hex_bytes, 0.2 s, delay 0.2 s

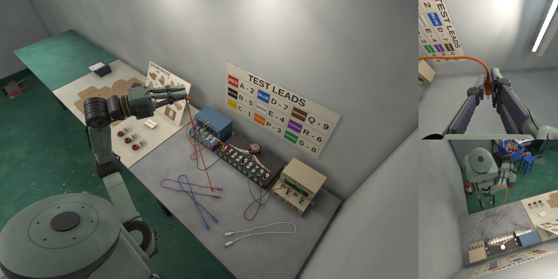R -106 436 545, 96 0 28, 2 -100 -8, 10. Base. Camera 1122, -3 77 64, 100 4 0

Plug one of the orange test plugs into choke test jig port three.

800800800800800800FFF800800800
